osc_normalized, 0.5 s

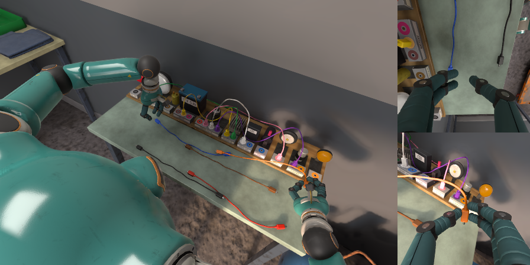R 473 -396 102, 90 15 -41, 34 -83 44, 8, tips 0 -11 144, 12 14 146, -12 14 147. L 453 218 105, 1 9 -100, -99 11 0, 19, tips 0 19 146, 12 -18 147, -12 -18 147. Base. Camera 12 -221 729, 57 29 -77, 50 -86 5

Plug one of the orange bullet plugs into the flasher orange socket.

[0.450, 0.045, -0.088, 0.422, -0.349, -0.069, 1.00, 0.000, 0.014, -0.004, 0.000, -0.009, -0.010, 0.000, -0.012, -0.004, 0.000, 0.000, 0.000, 0.000, 0.000, 0.000, 0.69, 0.000, 0.000, 0.000, 0.000, 0.000, 0.000, 0.000, 0.000, 0.000, 0.000, 0.000, 0.000]
